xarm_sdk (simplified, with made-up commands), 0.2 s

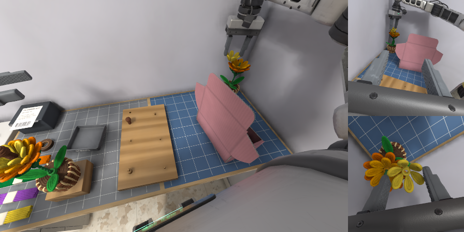R 519 -468 1036, 0 0 -100, 47 88 0, 54. L 429 183 1130, 1 -100 -2, -100 -1 0, 56. Base. Head -22 52. Camera 110 -29 1300, 57 -24 -78, -38 -92 0
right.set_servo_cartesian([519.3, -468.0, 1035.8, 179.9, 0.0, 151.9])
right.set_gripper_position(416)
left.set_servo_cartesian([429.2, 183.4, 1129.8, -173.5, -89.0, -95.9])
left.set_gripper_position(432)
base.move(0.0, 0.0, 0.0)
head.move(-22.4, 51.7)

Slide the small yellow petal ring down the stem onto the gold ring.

right.set_servo_cartesian([511.6, -497.0, 1032.4, 179.9, 0.1, 151.8])
right.set_gripper_position(379)
left.set_servo_cartesian([429.3, 183.5, 1129.7, -174.2, -89.0, -95.2])
base.move(-0.2, 0.0, 0.0)
head.move(-22.4, 51.6)
